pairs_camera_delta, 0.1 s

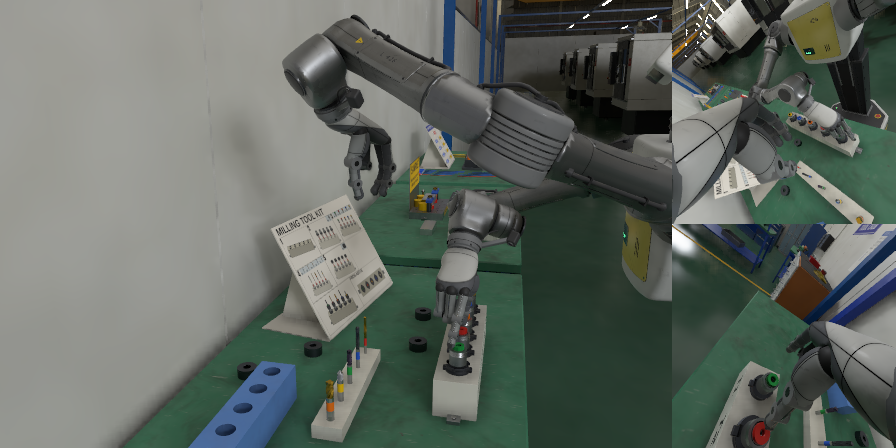R 228 195 1093, -3 98 20, -43 17 -89, 71, tips 9 -9 134, 17 111 135, 7 47 80, -11 43 71. L 58 -60 1021, 2 97 25, -72 19 -67, 32, tips 15 -27 134, 26 -75 136, 7 -75 135, -11 -43 71. Base. Camera 627, -2 -97 -25

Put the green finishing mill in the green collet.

R: position x=-14 y=+1 z=+3 rotation rx=+0.0 ry=+1.1 rz=+0.2 grip=-4 thumb thumb_x=+1 thumb_y=+3 thumb_z=+0 index index_x=+0 index_y=-4 index_z=+0 middle middle_x=+0 middle_y=+0 middle_z=+0 ring ring_x=+0 ring_y=+0 ring_z=-1 | L: position x=+0 y=+0 z=+0 rotation rx=-0.1 ry=+0.0 rz=+0.0 grip=+1 thumb thumb_x=+0 thumb_y=+0 thumb_z=+0 index index_x=+0 index_y=-1 index_z=+0 middle middle_x=+0 middle_y=+0 middle_z=+0 ring ring_x=+0 ring_y=+0 ring_z=-1 | base forward=+0 left=+0 turn_left=+0.0
